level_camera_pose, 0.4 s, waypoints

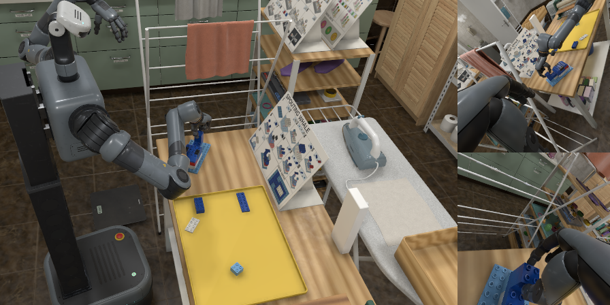R -41 1242 1451, 1 100 1, 48 -1 88, 15, tips 15 25 123, 25 69 124, 6 45 64, -14 43 57. L -435 925 1672, 0 100 0, -93 0 38, 96, tips 17 13 122, 29 -106 123, 6 -107 125, -18 -107 121. Base. Camera 2129, 5 68 73, 100 -7 0
R490811613501600501548499588015t500500500i500500500m500500500r500500500 L391731668500600500407500538096t500500500i500500500m500500500r500500500 B500500500

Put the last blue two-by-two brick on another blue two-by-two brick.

R491805610501600501547499588022t500494500i501505500m500500502r500499502
